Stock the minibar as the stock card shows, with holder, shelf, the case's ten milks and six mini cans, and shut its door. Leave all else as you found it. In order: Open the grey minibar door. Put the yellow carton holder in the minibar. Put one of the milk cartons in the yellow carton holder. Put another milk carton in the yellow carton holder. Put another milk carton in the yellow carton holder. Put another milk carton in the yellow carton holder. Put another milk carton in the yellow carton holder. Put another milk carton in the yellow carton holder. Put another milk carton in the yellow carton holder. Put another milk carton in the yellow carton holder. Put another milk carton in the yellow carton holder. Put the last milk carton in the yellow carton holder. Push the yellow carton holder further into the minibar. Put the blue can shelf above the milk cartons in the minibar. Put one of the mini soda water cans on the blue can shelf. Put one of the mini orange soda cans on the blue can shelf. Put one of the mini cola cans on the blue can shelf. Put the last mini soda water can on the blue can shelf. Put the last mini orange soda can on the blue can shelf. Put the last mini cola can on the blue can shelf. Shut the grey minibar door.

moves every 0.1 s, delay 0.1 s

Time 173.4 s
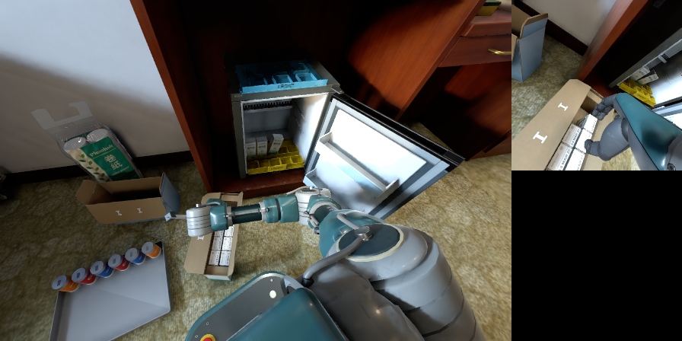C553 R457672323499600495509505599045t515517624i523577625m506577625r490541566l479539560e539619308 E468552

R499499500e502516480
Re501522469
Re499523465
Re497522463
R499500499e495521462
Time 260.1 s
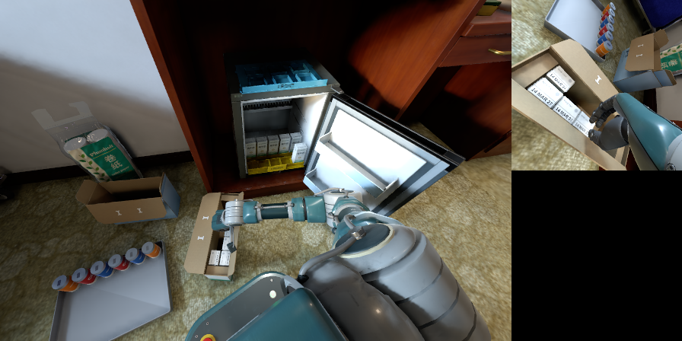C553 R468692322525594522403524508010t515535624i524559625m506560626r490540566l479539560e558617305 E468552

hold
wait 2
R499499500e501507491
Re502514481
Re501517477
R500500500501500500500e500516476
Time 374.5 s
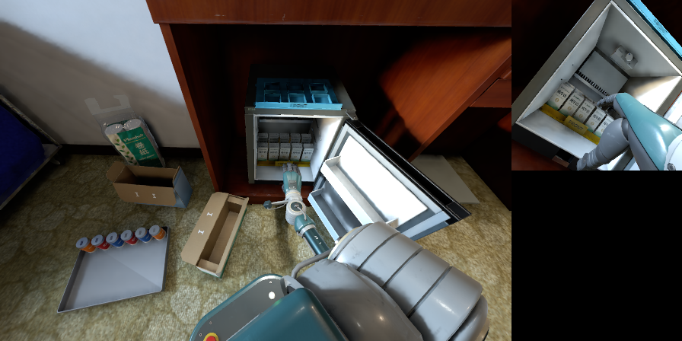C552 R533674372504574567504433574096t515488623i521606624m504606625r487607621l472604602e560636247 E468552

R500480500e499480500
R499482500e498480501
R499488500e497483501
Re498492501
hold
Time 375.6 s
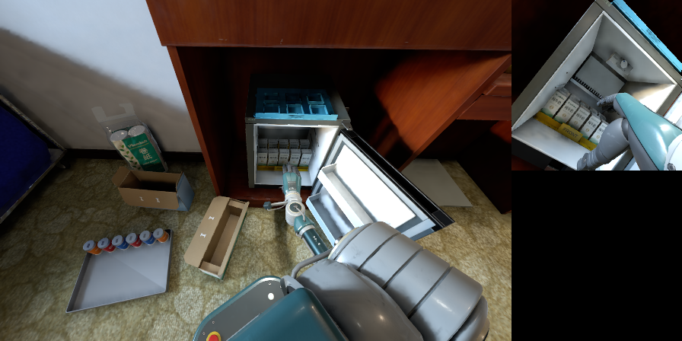C552 R533676372504574567504433574096t515488623i521606624m504606625r487607621l472604602e559635247 E468552

R498446488t500508502i500492501m500492500r500492500l501495503e528488492
R496435485501500500500t500509501i500493500m500494500r500490500l501492504e537483497
R495435486t500508500i500493500m500493500r500494500l500492504e536482503
R496436491501500500500t500510500i500494500m500490500r500491500l500491504e531482511
R498437498t499504500i500494500m500489500r500495500l500495502e528483520
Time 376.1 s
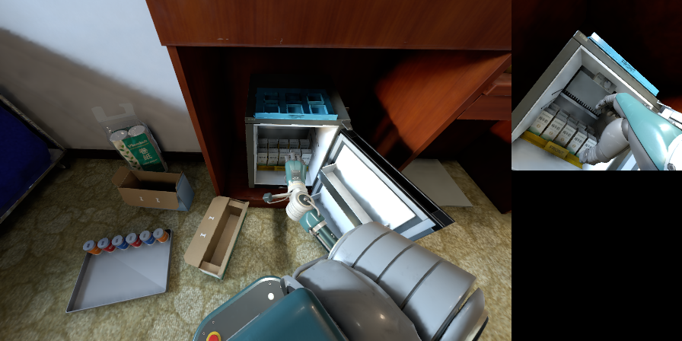C552 R531646366504573568504432573081t515499624i521595625m504597625r488596621l473595607e572628245 E468552

R500439508t500505500i500494500m500495500r500495500l500496501e523485530
R502441516501500500500t500504500i500497500r500496500e520485539
R503442525t501517500i500492501m500497500e517483546
R504444531501500499500t500501500i500498500m500499500e513480551
R505445535502500499500t500511500i500492500m500495500e510477552
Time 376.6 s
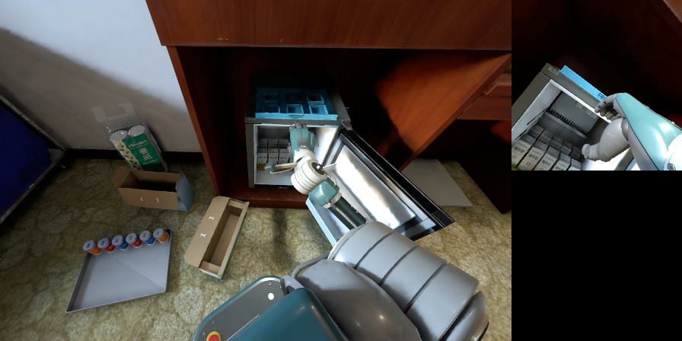C552 R532614374504572569505431572060t516512625i521586626m504588625r488588621l473586610e585620262 E468552

R505449534t499493499i500502499m500500501e508475548
R503467521t500495500i500503500m500501500
R501487507m500502500
hold
Rt500499500
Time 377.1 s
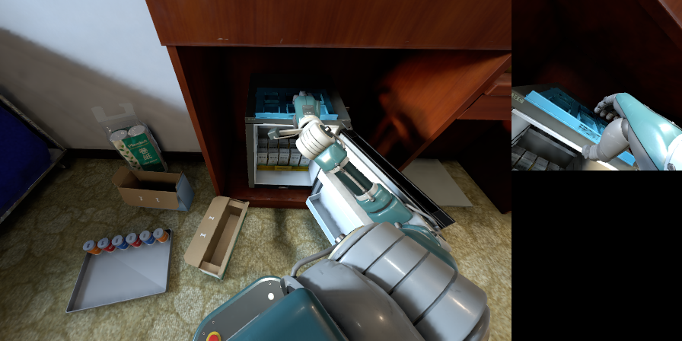C553 R534597386504572570504430571066t515506625i521587625m504588625r488588621l473586610e588610282 E468552

hold
Re508490501
Re516479505
R500500499e518474507
Re515476506
hold
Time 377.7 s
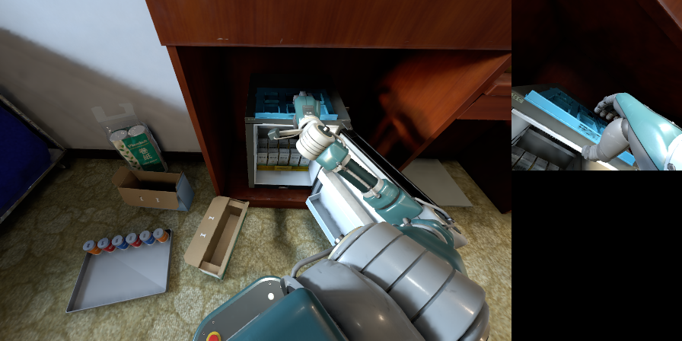C553 R534597386504571570504430571066t515506625i521588625m504588625r488588621l473586610e593603283 E468552

hold
R500499499
hold
hold
R500506509500501500500t500501500i500499500m500499500r500499500l499503499
R501513518t500504500i500498500r500498500l499502499e495502507
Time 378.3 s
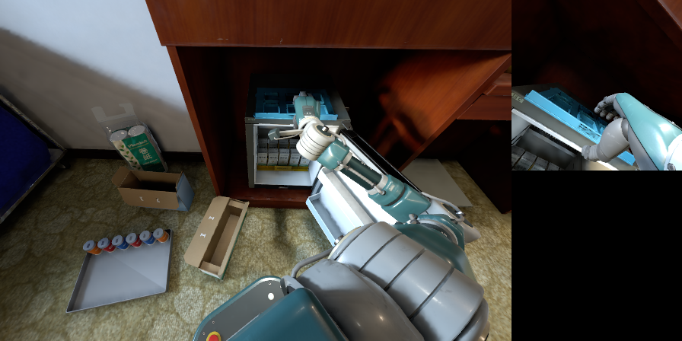C553 R534597386504571570504430571066t515506625i521588625m504588625r488588621l473586610e595600284 E468552

R501516515501500500500t500512500i500493500m500496500e495504503
R500517507t500502500i500499500m500499500e496508497
R500517502501500500500t500498500m500499500l500499500e495511494
R500515499502500500500t500497500i500499500m500498500r500497500l499504499e496511492
R499509493504500500500i500498500l499502499
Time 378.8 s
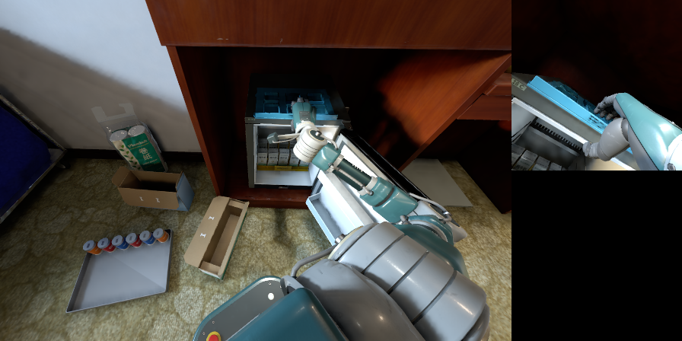C553 R535606392505570571505429570060t515510625i521585625m504585625r488586621l474583611e592603285 E468552

R499503487505500500500l499506498
R499498483505500500500t500503500i500498500r500497500l500498499
R499499481504500500500t501513498i500493499m500496499r500498500l499496499
R499498480503500500500t501526496i500486499m500493499r500497500l499497498
R498499479503500500500t502527494i500485498m500492499r500496500l499498498e502504483
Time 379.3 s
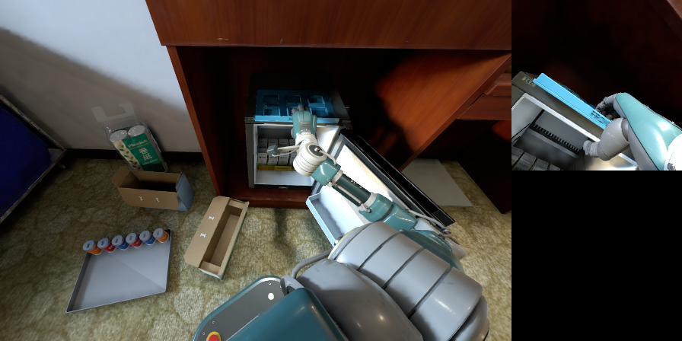C553 R534607385505565576505424565048t516517624i521580625m504582625r488583622l473580611e592608277 E468552

R498499479504501499500t502524493i499485498m500493499r500495500e501505482
R499499482506501499500t501510497i499492499m500497500
R500495492514500500500t499498501i500498500m500499500
R501491502523500499500t498486505i500504501r500498500l500499500e478528477
R503493508524500499500t498480504i501508501m500501501r500498500l500498500e475527482
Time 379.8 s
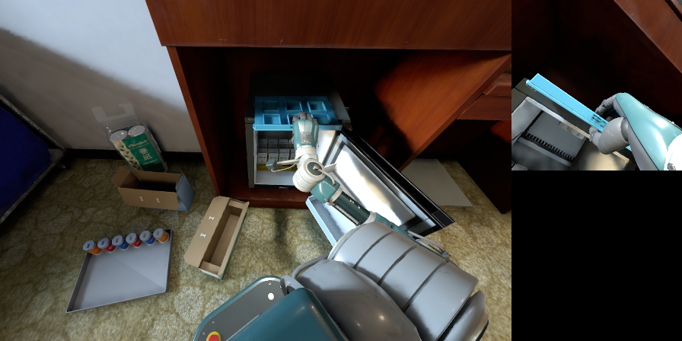C553 R534606378506551586504414551019t517537620i520567624m504574624r488578622l472580609e590614266 E468552

R505497510521500499500t499484503i500506501m500500501r500497500l500497500e478520489
R507501510517500499500i500504501m500500501r500499500l500498500
R508503511515500499500t500497500i500501500r500499500
R508503511514500499500
R508503510513500499500t500504500i500497500m500497500r500497500l500497500
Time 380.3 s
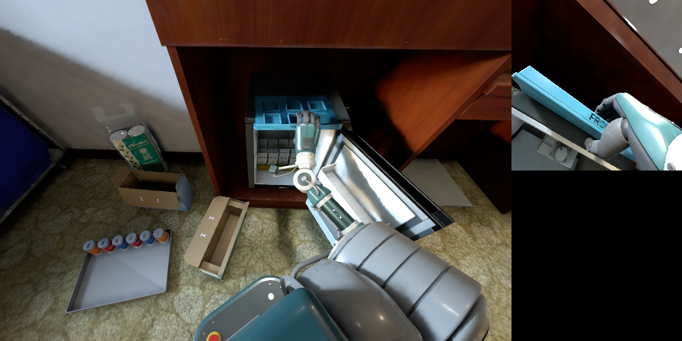C553 R538605384507519598502402519040t515519624i521574625m504575625r488575622l472577609e580623262 E468552

R504501507509500499500t500504500i500496500m500495500r500495500l500495500
R501500503m500495500r500495500l500495500
Rt500504500i500495500m500495500r500495500l500495500
Ri500496500m500495500r500495500l500495500
Rt500503500i500496500m500495500r500495500l500495500
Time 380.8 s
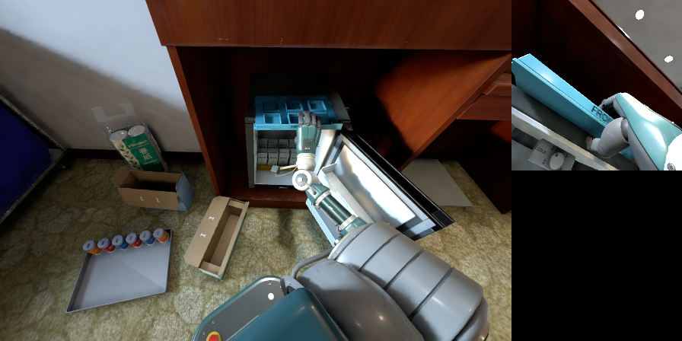C553 R539605386507508599501400508030t515524624i521569625m504568625r488569622l472571609e580622267 E468552

Rt500503500i500495500m500495500r500495500l501495500
Rt500504500m500495500r500495500l501495500
Ri500496500m500495500r500495500l500495500
Rt500504500i500495500m500495500r500495500l500495500
Rt500504500m500495500r500495500l500495500
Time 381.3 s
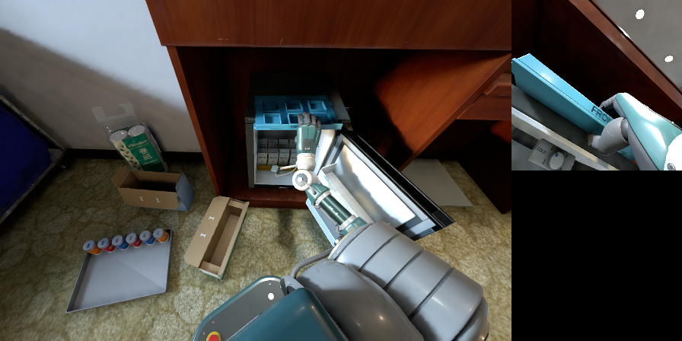C553 R539605386507508599501400508018t515529624i521563625m504561626r488561622l472563609e580622266 E468552

Rt500504500i500495500m500500499r500495500l500495500
Rt500504500i500495500r500495500l500495500
Rt500504500i500495500m500501499r500495500l500495500
Rt499500500i500495500r500495500l500495500
Rt500499500i500495500
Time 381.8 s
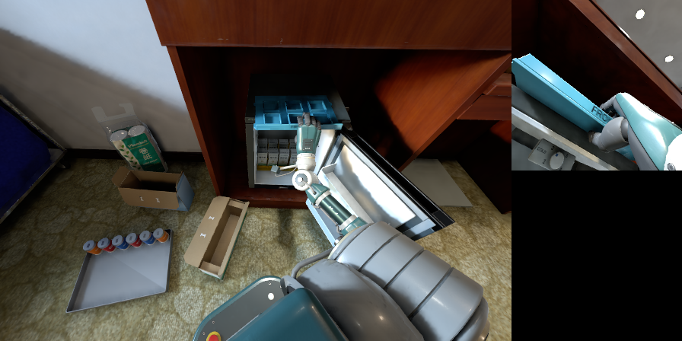C553 R539605386507508599501400508010t515533625i521556625m504561625r488554622l473556609e580623266 E468552

R500498499501499500500t500507498i500497499m500499500r500500499l500500499
R500493498502498497500t502523492i499491495m500495498r500501500
R500487497504498495500t504535484i499485492m500491496l500501500
R499482496505498494500t504534484l500499500
R499483496504498493500t505535482i499484492
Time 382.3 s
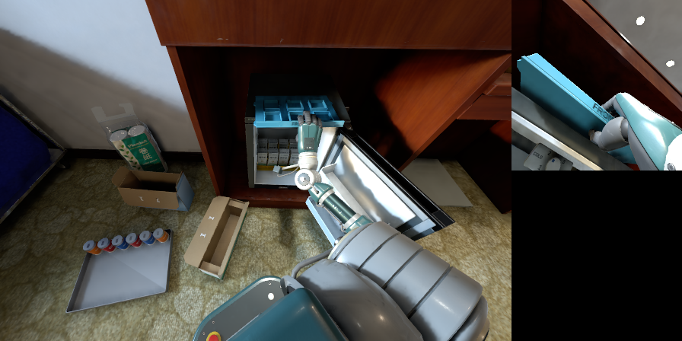C553 R539602386505505600495400505002t515536624i521551624m504555623r488553622l473556609e582620267 E468552

R499488498503499496500i498483491m500499500l501496499
R500494499m500500501
Rm500501501
R500498499502500500500
Rt505533483m500497498
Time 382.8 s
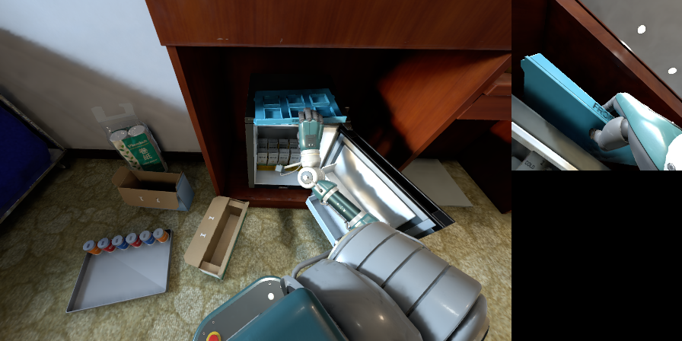C553 R539598385504502600490401503000t515537623i519551624m504554623r488553622l473554609e585618267 E468552

hold
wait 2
R500497499m500499500
R500497498
hold
hold
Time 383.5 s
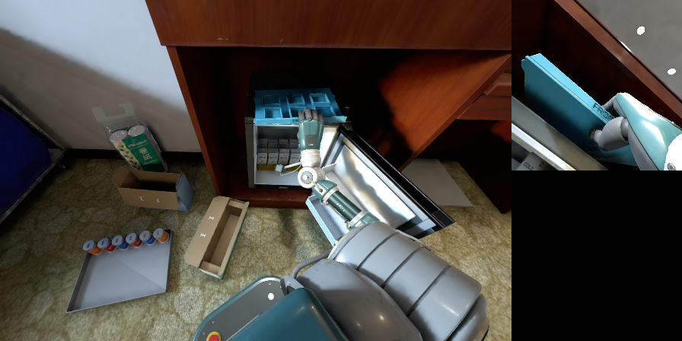C553 R539598385504502600490401502000t515537623i519551624m504552622r488553622l473554609e585618268 E468552

hold
R495497477501500501500
R490497456501501503500
R488496446501502503500
R488496447501502503500
R487497448501502503500
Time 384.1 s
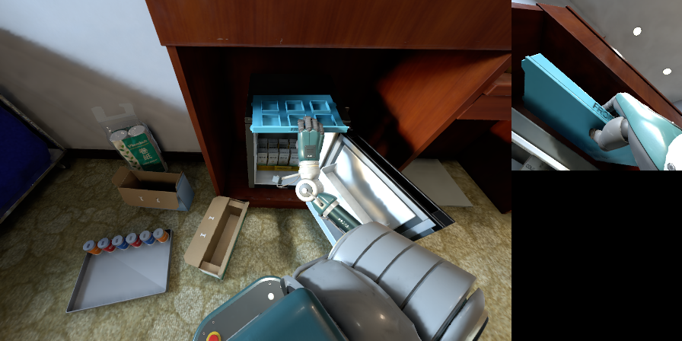C553 R536597370505502600492400502000t515537623i519551624m504552622r488553622l473554609e586619256 E468552

R487497449502502503500
R486498454502502506500
R484501461501501510500
R478506475502501519500
R474510488503500525500e457528495
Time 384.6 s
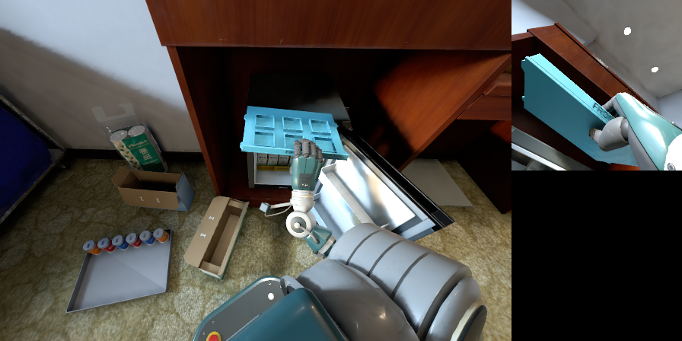C552 R528597345508502600503400502000t515537623i519551624m504552622r488553622l473554609e582621237 E468552

R480507496502499518500e468520500
R492502499501499507500t504533483i500482491l499498499e489507501
Re499501501
hold
R499499499i498483491l499500500
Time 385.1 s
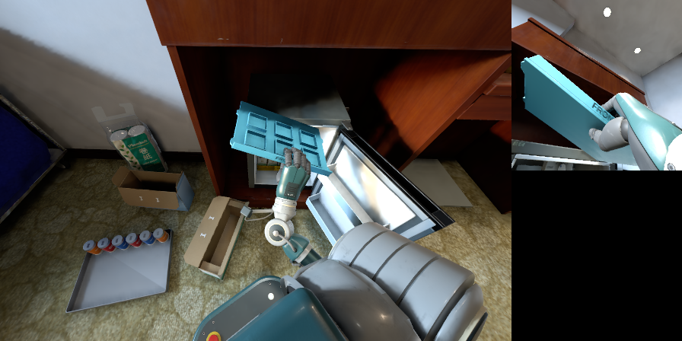C552 R521600342508503600527404500000t515537623i521551624m504552622r488553622l473553608e569629236 E468552

R499501499
R499506499e501507502
R499512499e501515502
R500517500e501520501
R500521500e501521501
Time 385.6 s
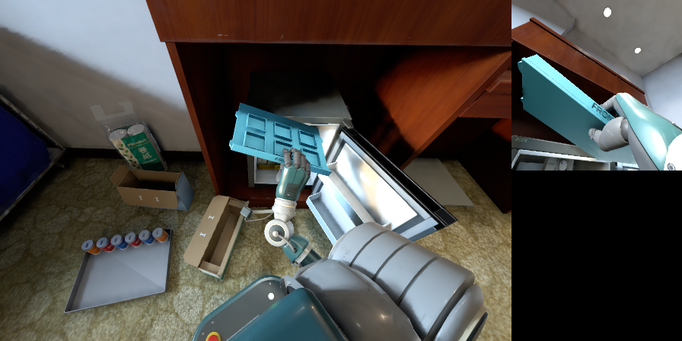C552 R521600342508503600527404500000t515537623i523551624m504552622r488553622l474554608e570628236 E468552

R500526499e501521501
R499525499e501521501
R499521500e500521501
R500518500e500521501
R500519499e500521501
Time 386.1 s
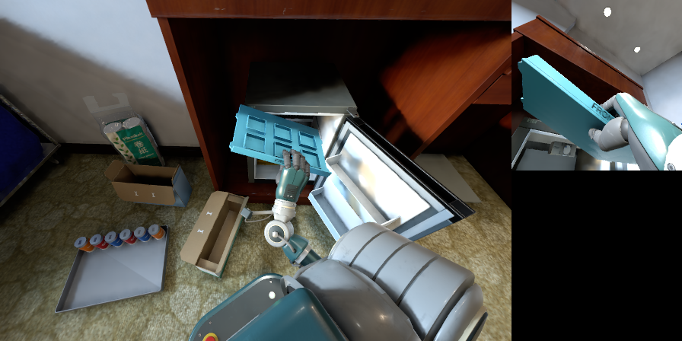C552 R521602342508502600527404500000t515537623i523551624m504552622r488553622l474554608e570628236 E468552

R500520499e500521501
R499519500t505533483l499498500e500521501
R499519500e500520501
R500518499e500520501
R500518499e501520501
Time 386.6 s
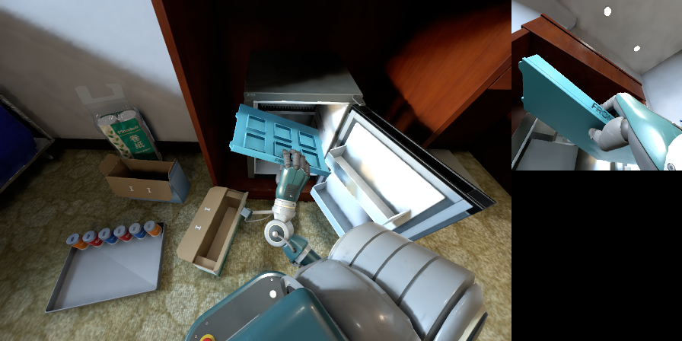C552 R521602342508502600527404500000t515537623i523551624m504552622r488553622l474553609e570628236 E468552

R500519500e501520501
R499519500e500520501
R500518499e500520501
R500518499e500521501
R500519500e500521501
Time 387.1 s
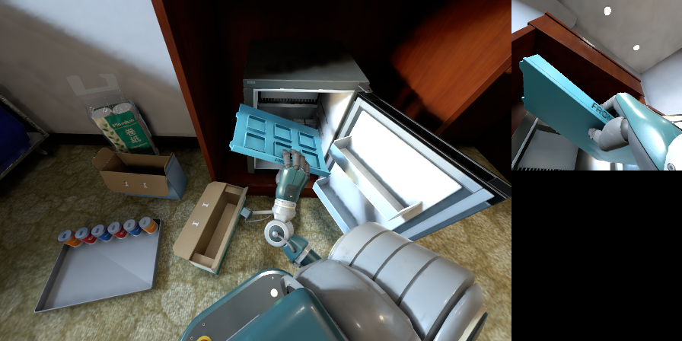C552 R521602342508502600527404500000t515537623i523551624m504552622r488553622l474553609e570628236 E468552

R499519500e500521501
R499518500e500521501
R500515499e500521501
R500510499e500517501
Re500508501
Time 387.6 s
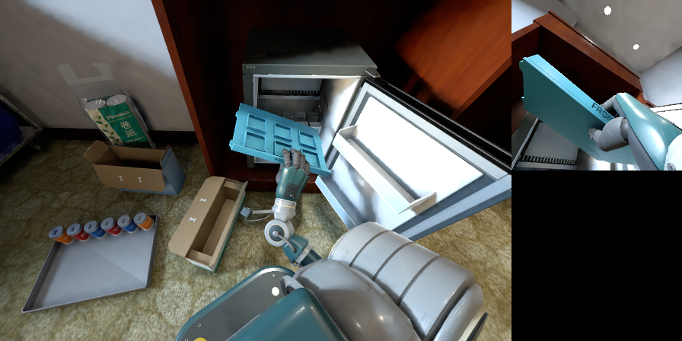C552 R521601342508502600527404500000t515537623i523551624m504552622r488553622l474553609e570628236 E468552

R500500500
hold
Rt505533483i497482490l499499500
hold
hold
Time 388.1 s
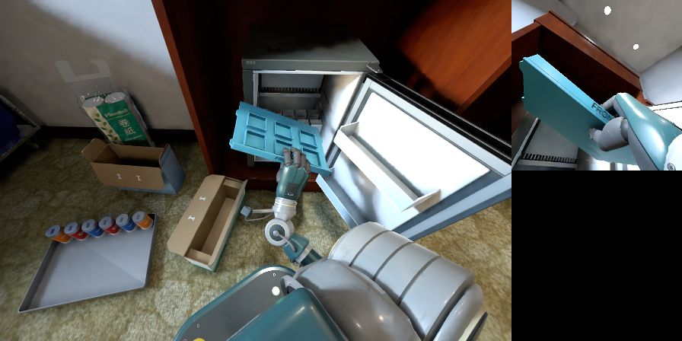C552 R521600342508503600527404500000t515537623i522551624m504552622r488553622l474553609e570628236 E468552

R510507501501500501500
R525517502501500503500
R532522504501499504500
R532521506501499504500
R526515514500500503500
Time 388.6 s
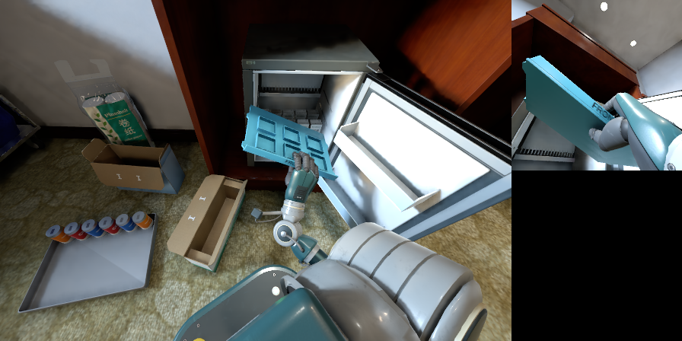C552 R530606343507502600530405500000t515537623i519552624m504552622r488553622l473553609e576625235 E468552

R519506524500501503500
R511500534
R505497542
R502497546501500500500
R502496546i500482491l501499499
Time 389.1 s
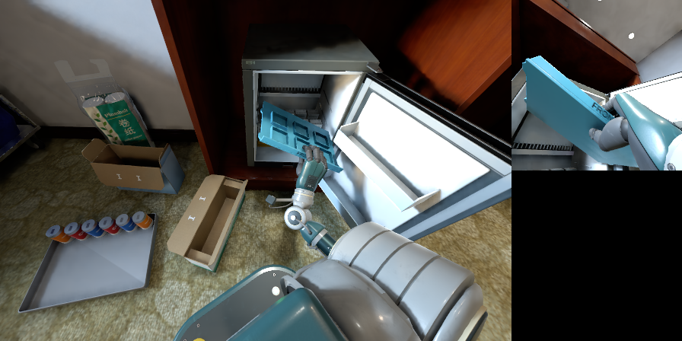C552 R539610358507503600534406501000t515537623i519552624m504552622r488553622l473553609e577625245 E468552

R501496546
R501496546
R502497546
R502497546
R502497544501500499500
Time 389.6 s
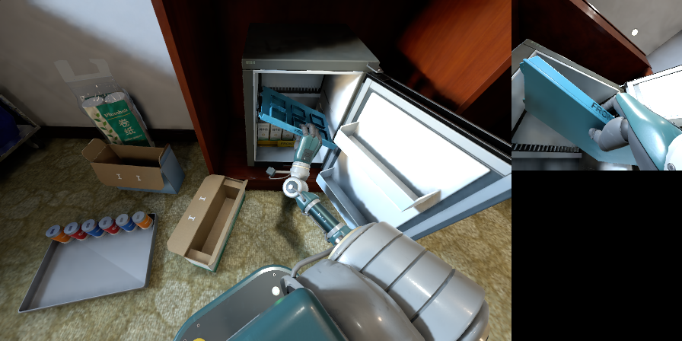C553 R541609384507503600535406500000t515537623i521552624m504552622r488553622l474553608e572628266 E468552

R503498539501500498500
R504499533500500497500t506532484m501499499l498499500
R504500527500500497500
R504501519501500497500
R504502510
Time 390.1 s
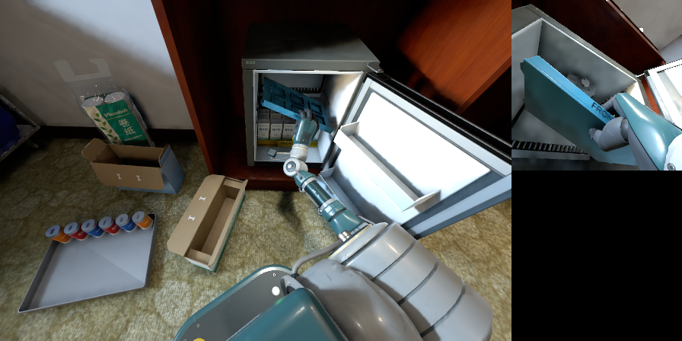C553 R543610404507503600531405501000t515537623i521552624m505552622r488553622l474553608e568625282 E468552

R504503505500500498500
R505503504500500498500
R504502503
R502500501501500499500
hold
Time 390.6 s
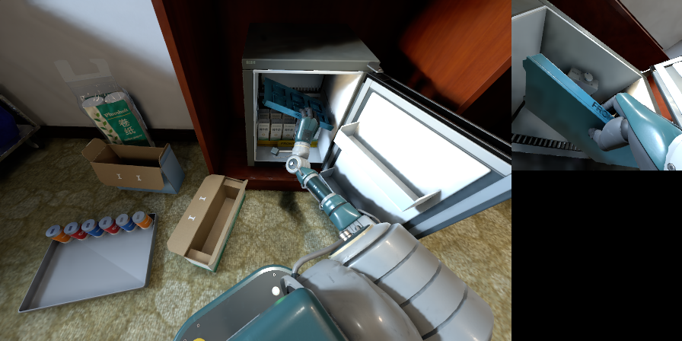C553 R545612408506503600528404501000t516537623i521552624m505552622r488553622l474553608e569623285 E468552

hold
R499505500501501497500
R497512502501501494500
R497515502502501492500
R497513502502501491500
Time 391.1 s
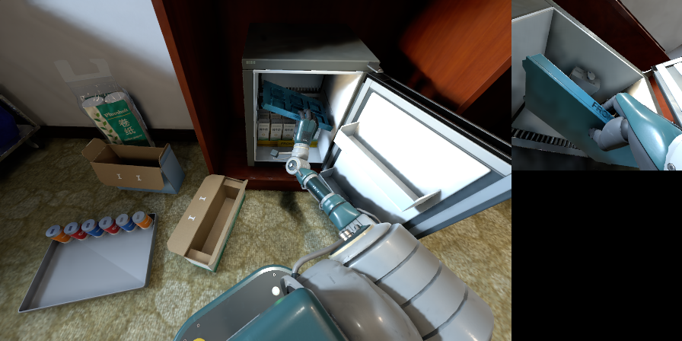C553 R545615409507503600524403501000t516537623i521552624m505552622r488553622l474553608e568623286 E468552

R497513502501501490500t504532484l500499500
R498512503500501490500
R498511504500501490500
R498510505499501490500
R498508507498500490500
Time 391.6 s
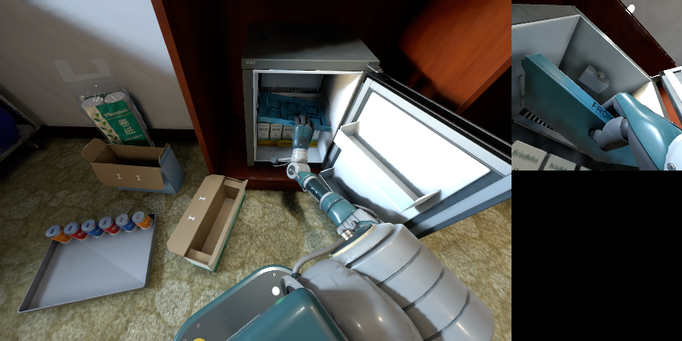C553 R543623410508502600506400501000t516537623i522552624m505552622r488553622l474553609e567622290 E468552

R499507509498500490500
R499505511498500492500
R499504514499500495500
R500501517500500497500
R501501517501500499500
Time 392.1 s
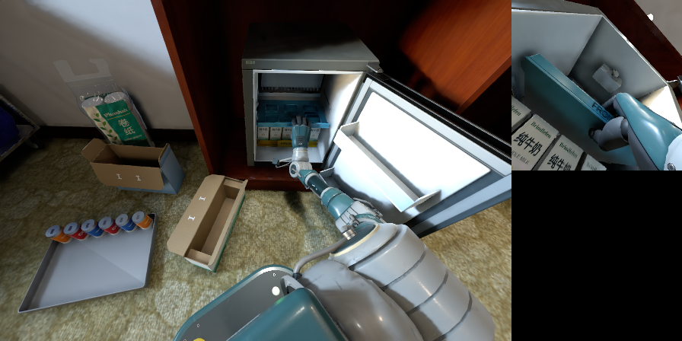C553 R542627416508505600491401506000t516537623i522552624m505552622r488553622l474553609e566619295 E468552

R501504512504501500500t504532484l500498499
R500507506505500500500
R500505501504500500500
hold
hold
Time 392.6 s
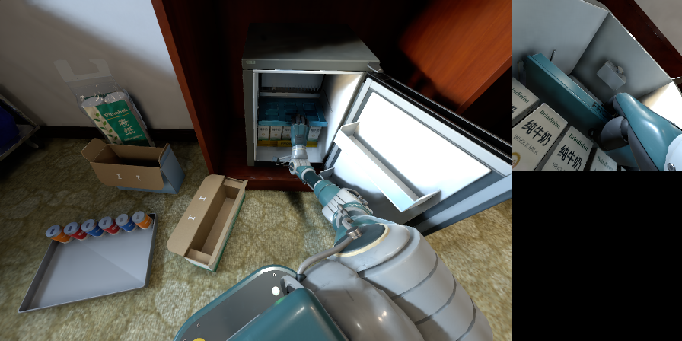C553 R543630422508501600490401502000t516537623i522552624m505552622r488553622l474552608e559618303 E468552

R500498499
R500498499500500500500t502524490i498486493m499500500l500499500
R500498499499500501500t501509497i499495498m499500500
R500497499499499503500t500499500i501500500m500501500l500501500
R500497499500499505500t501499500i502502500r500502500l500502500
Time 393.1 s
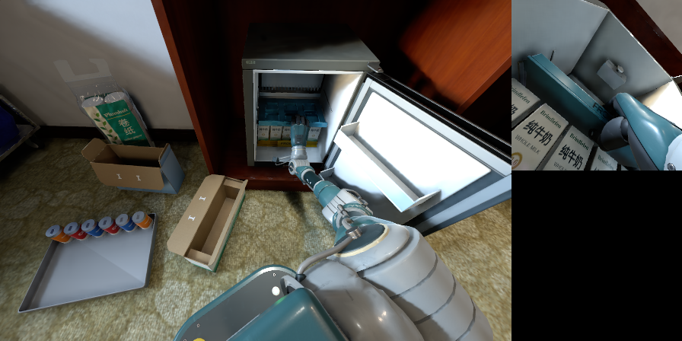C553 R543631422508503600491400503001t515536624i520552624m504552622r488553622l474552608e559618302 E468552

R500497499500499505500t501501499i501501500r500501500l500501500
R500498498499500504500t501502499i500501500m500502500r500502500l500501500
R500497498498500504500t501499499i501504500m500504500r500504500l500503500
R500497498498499503500t500495500i500510501m500512502r500511500l499510501
R499496499498499501500t500498500i500507501m500511503r500508500l499510501
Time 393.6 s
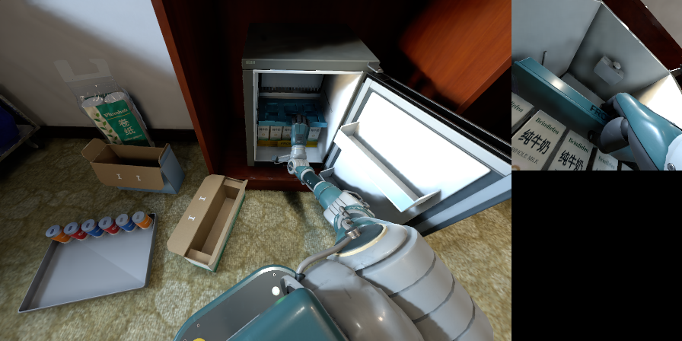C553 R543630422506506600500400506008t516532624i522555624m505555621r488556622l474555608e560619301 E468552

R499497499498500500500t500493500i499511501m500515503r500509500l499510501
R500497498498500500500t500493500i500508501m499508502r500508500l499509500
R500497495m499503501l499508500
R500498492499500500500t500498500i500503500
R499499490m500499500e505506489
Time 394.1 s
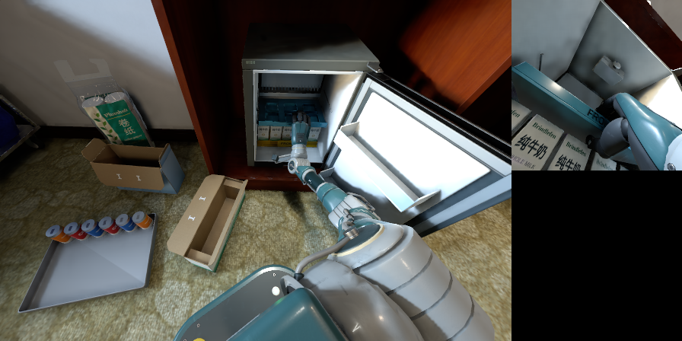C553 R543629420506509599500400509031t515523624i521568626m504570625r488569622l472570609e563619299 E468552

R499499489499500500500t500499501i500503500m500502500r500502500l500503500
R499499483498500500500
R499498477498500500500t500498500i500504500m500503500r500503500l500503500
R499498475498500500500t500498500m500503500l500502500
R498499476497500500500t500499500i500501500m500501500
